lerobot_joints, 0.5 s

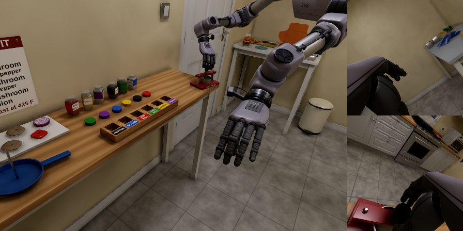R joints -13 54 111 87 -78 -74, 333 -380 980, 1 0 -100, 6 100 0, 43, tips 15 18 124, 23 75 125, 5 76 125, -13 76 121, -34 77 110. L joints 71 8 2 115 23 -106, 807 375 1060, 40 28 -88, -76 -44 -48, 96, tips 15 12 123, 26 -105 124, 5 -106 125, -16 -106 122, -40 -102 103. Torso joints 695. Base. Camera 1117 652 1383, -42 -75 -51, -89 45 8
{"right_j1.pos": -12.8, "right_j2.pos": 53.7, "right_j3.pos": 110.6, "right_j4.pos": 87.1, "right_j5.pos": -77.8, "right_j6.pos": -74.4, "right_grip.pos": 45, "right_thumb_x.pos": 14.9, "right_thumb_y.pos": 17.8, "right_thumb_z.pos": 124.2, "right_index_x.pos": 23.1, "right_index_y.pos": 75.5, "right_index_z.pos": 125.3, "right_middle_x.pos": 5.0, "right_middle_y.pos": 75.9, "right_middle_z.pos": 125.2, "right_ring_x.pos": -13.4, "right_ring_y.pos": 76.3, "right_ring_z.pos": 121.5, "right_little_x.pos": -34.3, "right_little_y.pos": 76.7, "right_little_z.pos": 109.6, "left_j1.pos": 70.9, "left_j2.pos": 8.0, "left_j3.pos": 2.2, "left_j4.pos": 115.2, "left_j5.pos": 23.5, "left_j6.pos": -106.1, "left_grip.pos": 100, "left_thumb_x.pos": 15.0, "left_thumb_y.pos": 12.0, "left_thumb_z.pos": 123.1, "left_index_x.pos": 25.9, "left_index_y.pos": -105.4, "left_index_z.pos": 124.4, "left_middle_x.pos": 5.0, "left_middle_y.pos": -106.2, "left_middle_z.pos": 125.3, "left_ring_x.pos": -16.1, "left_ring_y.pos": -106.3, "left_ring_z.pos": 121.7, "left_little_x.pos": -39.7, "left_little_y.pos": -102.0, "left_little_z.pos": 103.2, "t1.pos": 694.8, "forward.pos": 0.0, "left.pos": 0.0, "turn_left.pos": 0.0}

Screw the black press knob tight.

{"right_j1.pos": -30.4, "right_j2.pos": 64.2, "right_j3.pos": 119.9, "right_j4.pos": 75.3, "right_j5.pos": -43.7, "right_j6.pos": -37.4, "right_grip.pos": 17, "right_thumb_x.pos": 14.9, "right_thumb_y.pos": 25.2, "right_thumb_z.pos": 124.2, "right_index_x.pos": 22.3, "right_index_y.pos": 66.5, "right_index_z.pos": 125.3, "right_middle_x.pos": 5.0, "right_middle_y.pos": 63.8, "right_middle_z.pos": 125.2, "right_ring_x.pos": -12.1, "right_ring_y.pos": 62.7, "right_ring_z.pos": 121.5, "right_little_x.pos": -31.7, "right_little_y.pos": 64.5, "right_little_z.pos": 109.6, "left_j1.pos": 71.0, "left_j2.pos": 8.1, "left_j3.pos": 2.2, "left_j4.pos": 115.2, "left_j5.pos": 23.5, "left_j6.pos": -106.2, "left_grip.pos": 100, "left_thumb_x.pos": 15.0, "left_thumb_y.pos": 12.0, "left_thumb_z.pos": 123.1, "left_index_x.pos": 25.9, "left_index_y.pos": -105.4, "left_index_z.pos": 124.4, "left_middle_x.pos": 5.0, "left_middle_y.pos": -106.2, "left_middle_z.pos": 125.3, "left_ring_x.pos": -16.1, "left_ring_y.pos": -106.3, "left_ring_z.pos": 121.7, "left_little_x.pos": -39.7, "left_little_y.pos": -102.0, "left_little_z.pos": 103.2, "t1.pos": 694.7, "forward.pos": 0.2, "left.pos": 0.0, "turn_left.pos": 0.0}
